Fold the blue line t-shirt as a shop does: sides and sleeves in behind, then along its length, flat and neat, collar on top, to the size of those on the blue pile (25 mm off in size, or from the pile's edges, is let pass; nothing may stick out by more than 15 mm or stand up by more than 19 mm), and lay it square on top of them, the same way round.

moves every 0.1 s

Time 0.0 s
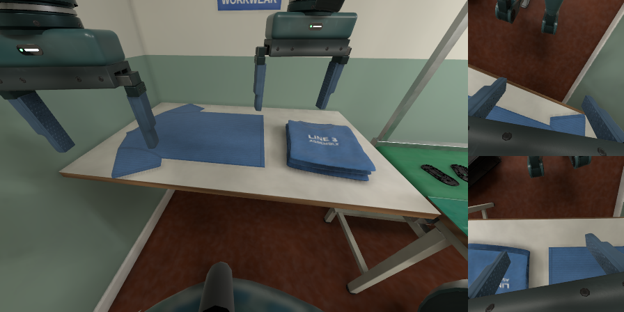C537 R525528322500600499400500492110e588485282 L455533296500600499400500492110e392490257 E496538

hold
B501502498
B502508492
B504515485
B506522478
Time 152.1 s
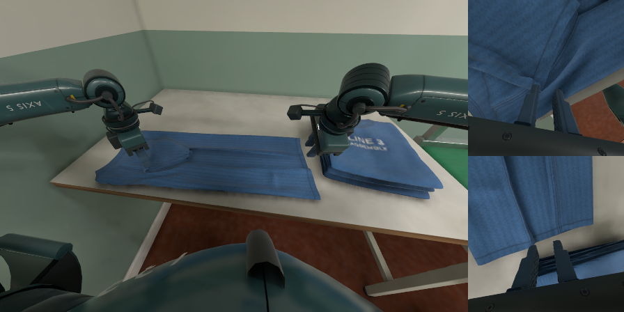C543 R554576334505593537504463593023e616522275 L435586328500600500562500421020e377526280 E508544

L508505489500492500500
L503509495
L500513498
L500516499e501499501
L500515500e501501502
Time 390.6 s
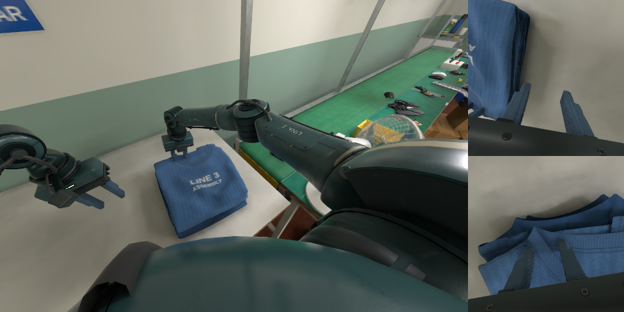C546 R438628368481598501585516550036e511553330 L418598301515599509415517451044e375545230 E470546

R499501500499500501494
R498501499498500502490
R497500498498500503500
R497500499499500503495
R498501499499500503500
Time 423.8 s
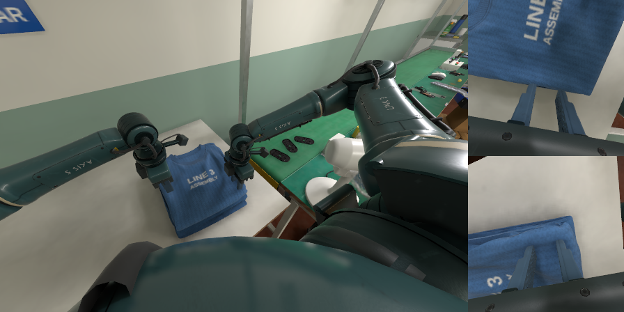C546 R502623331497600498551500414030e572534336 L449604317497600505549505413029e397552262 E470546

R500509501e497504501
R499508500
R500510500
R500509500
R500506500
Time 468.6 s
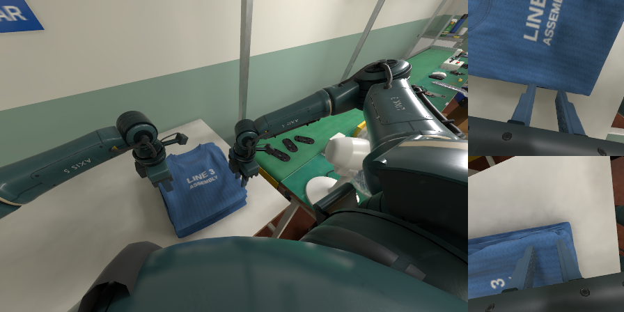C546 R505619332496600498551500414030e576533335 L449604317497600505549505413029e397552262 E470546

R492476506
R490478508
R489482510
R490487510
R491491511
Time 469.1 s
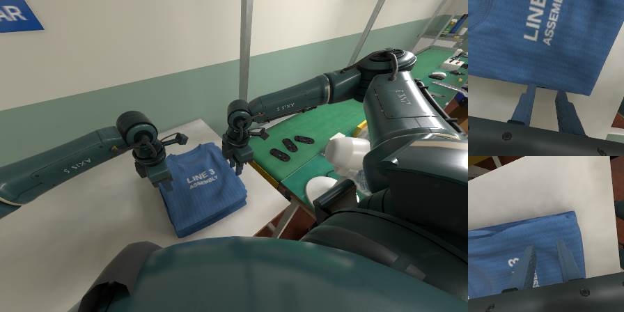C546 R500608336497600498551500414030e574529335 L449604317497600505549505413029e397552262 E470546

R491494511
R495497508
hold
R500500500
hold
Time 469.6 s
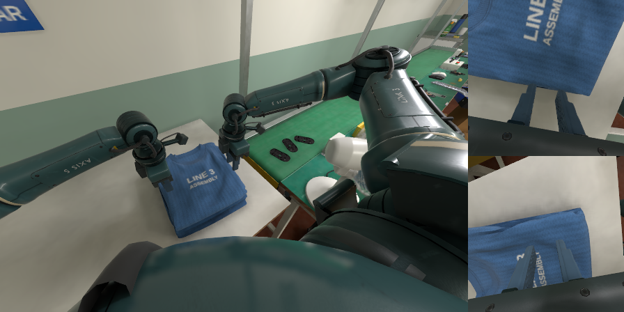C546 R498606340497600498551500414030e572529336 L449604317497600505549505413029e397552262 E470546

R498500502
R492500514
R485500526
R481500533
R481500534
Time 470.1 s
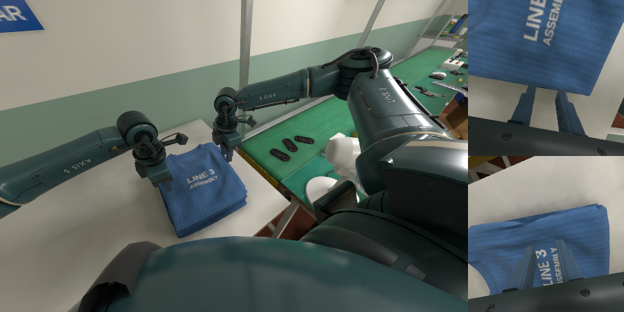C546 R491606351497600498551500414030e565530338 L449604317497600505549505413029e397552262 E470546

R482500533
R483500531
R489500519
R496500507
hold
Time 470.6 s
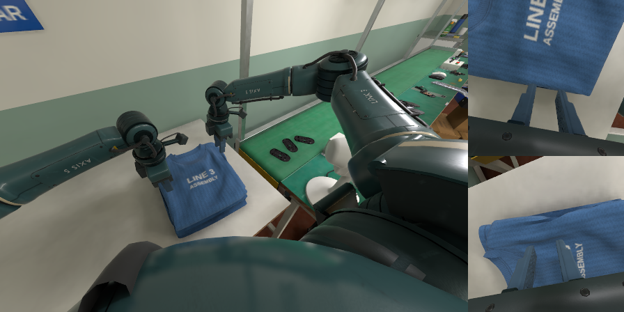C546 R485606361497600498551500414030e556531340 L449604317497600505549505413029e397552262 E470546

hold
R502501511501500498503 L491503516
R504502522502500496506 L482505531
R505505525502500496500e489499501 L480507536
R505506523502500496503 L482509533
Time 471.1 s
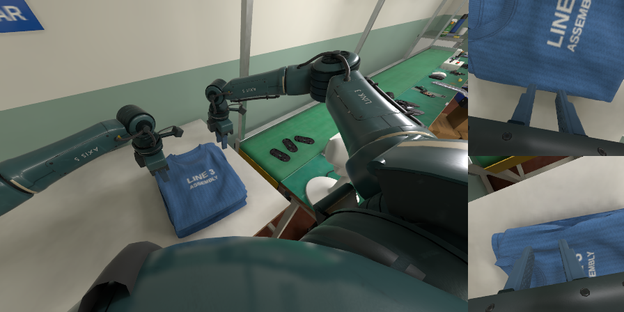C546 R487608370501600501551500414039e553532340 L442607329497600504550505413029e400552264 E470546

R505507521503501496500 L483510530
R504509519503500496503 L484512528
R503510517503500496500 L486513526
R502511515502500496500 L488515523500500500500
R502515514502500496500 L489517522
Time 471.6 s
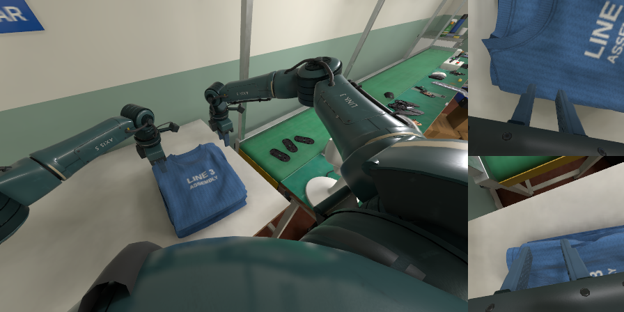C546 R489613379509599505551500414042e546534341 L434613343497600504550505413029e408553270 E470546

R502518513503500496500 L490520520
R502520511503500496500 L492521516
R502520508502500496500 L494520511
R500517504 L497516507
R500514501501500499500 L499513503
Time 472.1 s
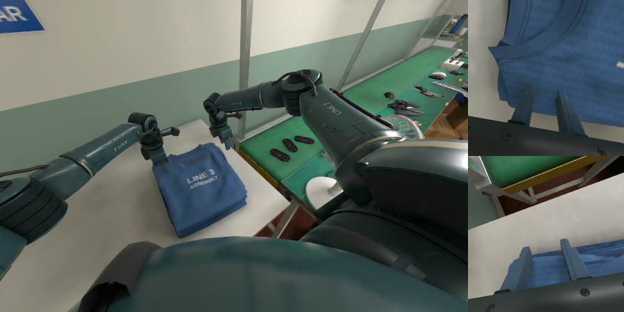C546 R489623383515599508551499414042e540540340 L430623350497600504550505413029e418556275 E470546

R500512500 L500511500
R500511500 L501510500
R500509500 L500509500
R500508500 L500507500
R500506500 L500505500
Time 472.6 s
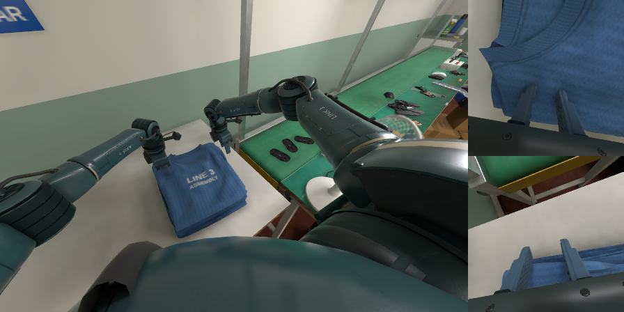C546 R490628384515598509551500414042e538543340 L430627350497600505550505413029e420559275 E470546

R500505500 L500504500
hold
L500503500
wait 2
R498502499
R496503499
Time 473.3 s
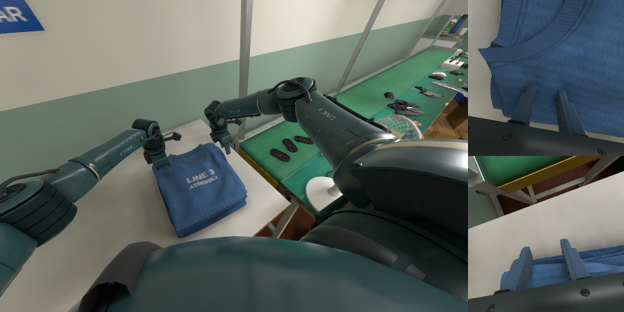C546 R489630383515599509551500414042e538544340 L430628350497600505549505413029e420559275 E470546

R495504498
R496503498
R496501498
R495500498
R495500497
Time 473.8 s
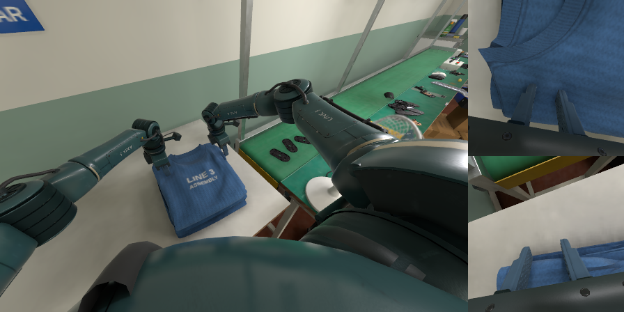C546 R487631382515598509551500414042e536545340 L430628350497600505549505413029e420559275 E470546

R495500497
R495500498
R495500498
R496500498
R496499499
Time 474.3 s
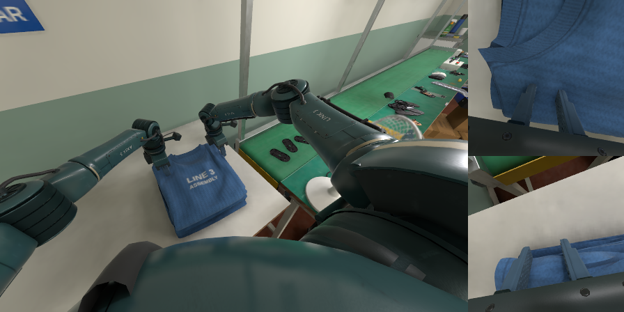C546 R485631381515598509551500414042e534545339 L430628350497600505549505413029e420559275 E470546

R496497499
R497497499
R497499499
R497500499
R497500499
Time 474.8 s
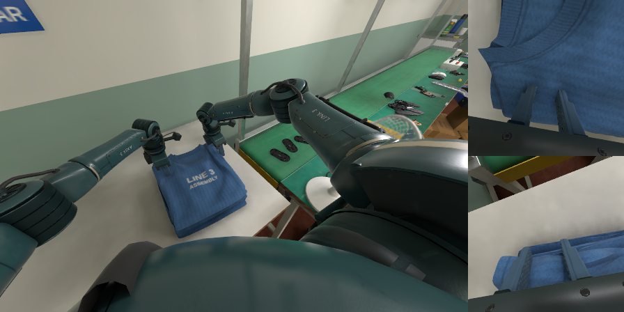C546 R483630380515598509551500414042e533545339 L430628350497600505549505413029e420559275 E470546

R497500499
R497500499
R497501498
R497501498
R497501499
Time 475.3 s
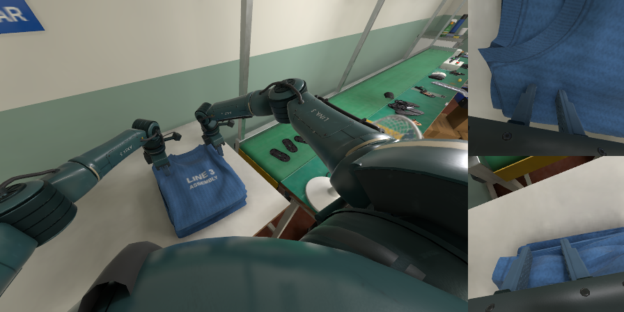C546 R481629379515598509550500414042e532545339 L430628350497600505549506413029e420559275 E470546

R498501499
hold
hold
hold
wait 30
R502501500
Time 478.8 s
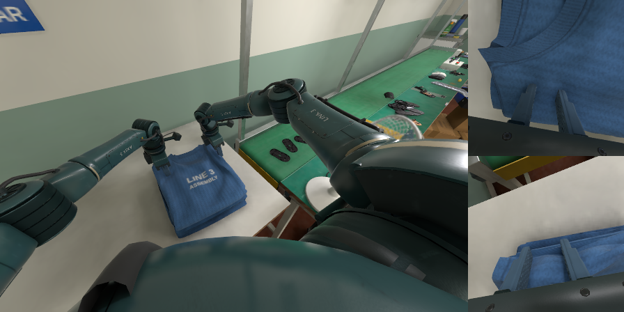C546 R481629379515598509551500414042e532545339 L430628350497600505549506413029e420559275 E470546

R504501500
R505500501
R504499502
R504499503
R504499504
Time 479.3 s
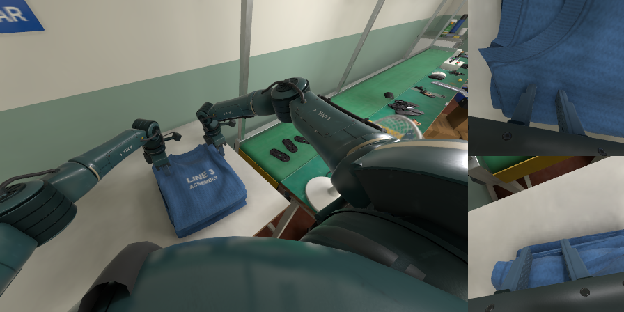C546 R483629380515598509551500414042e534544339 L430628350497600505549505413029e420559275 E470546

R504499505
R504497505
R504493506499500502500
R503487508498500504500
R502482508498500504500
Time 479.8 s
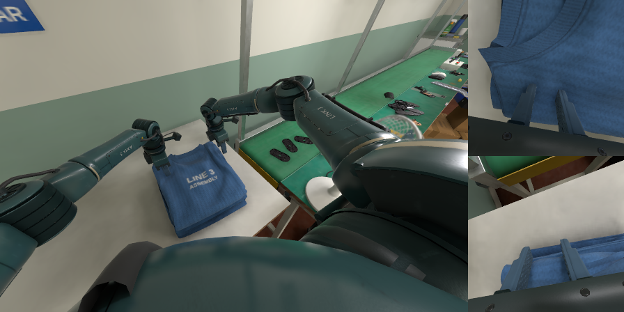C546 R485626383512599507551500414042e537543340 L430628350497600505549505413029e420559275 E470546

R500480508498500504500
R496481506497500504500
R491483506497500504500
R484484507498500504500
R478485508498500504500
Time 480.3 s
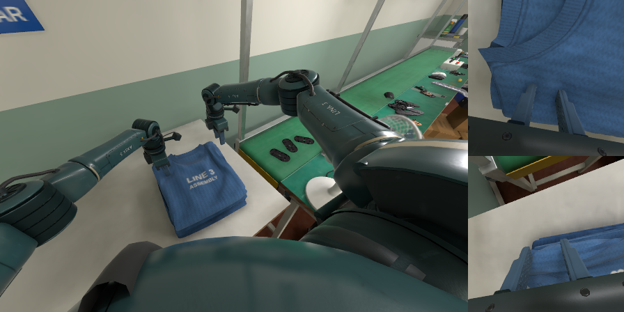C546 R482616386505600503551500414042e536540340 L430628350497600505549506413029e420559275 E470546

R473486509498500504500
R472488508498500503500
R482493505499500502500
R493498502
hold
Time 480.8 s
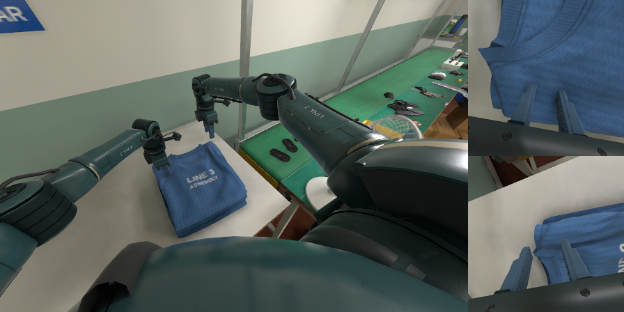C546 R471610389500600500550500414042e524541337 L430628350497600505549505413029e420559275 E470546

hold
hold
R500500500
R499502503501500501491
R496505509504500502500
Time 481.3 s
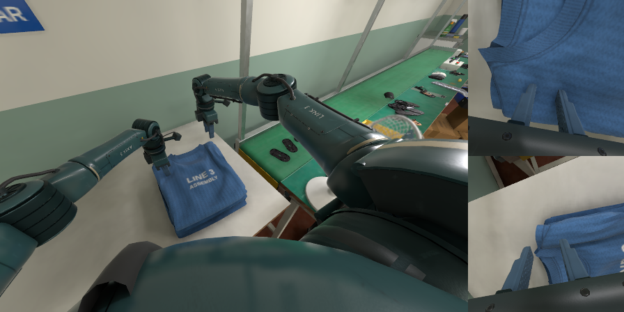C546 R471611390499600502550502414035e524541337 L430628350497600505549506413029e420559275 E470546

R493507513506500503486
R492508514506500504500
R493508513506500504491
R494509512507500504500
R495509511507500503492
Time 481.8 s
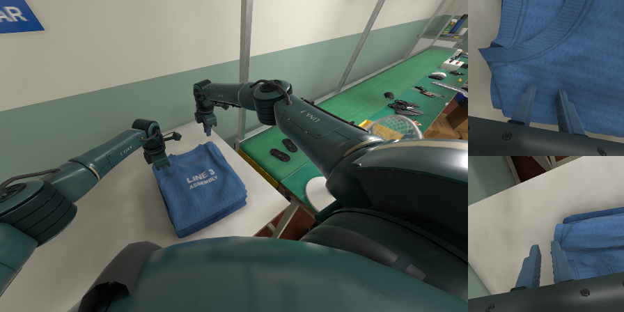C546 R467615397492599514550516415012e523544337 L430628350497600505549506413029e420559275 E470546

R496510509506500503500
R496510508507500504492
R497510506507500504500
R498510504505500503500
R499511502
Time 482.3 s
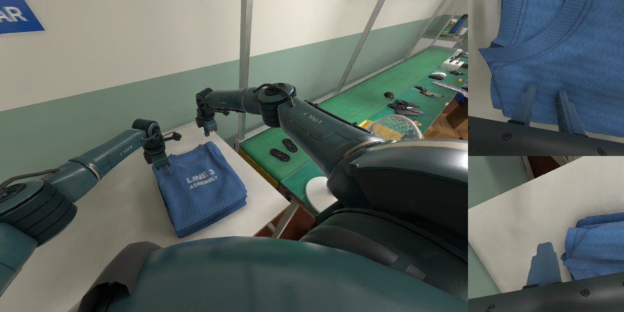C546 R466620400486596523549527417000e526546337 L430628350497600505549506413029e420559275 E470546

R500512500
R500512500
R500512500
R500513500
R500514500
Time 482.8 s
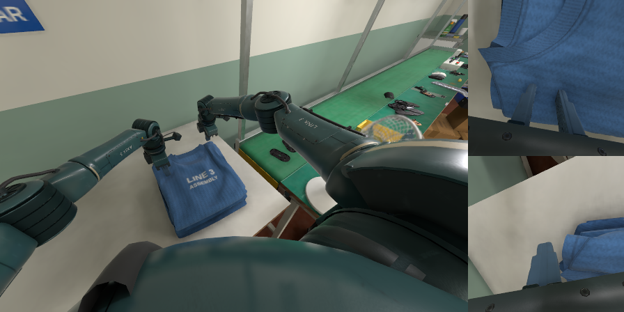C546 R466627400486596524549527417000e524550336 L430628350497600505549506413029e420559275 E470546

R500514500
R500512500
hold
hold
hold
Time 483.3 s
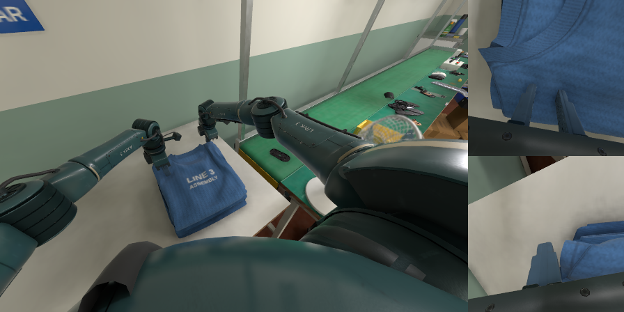C546 R466631400486596524549528417000e522553335 L430628350497600505549506413029e420559275 E470546

R501500499
R502500497
R503500496
R502500496
R502500497
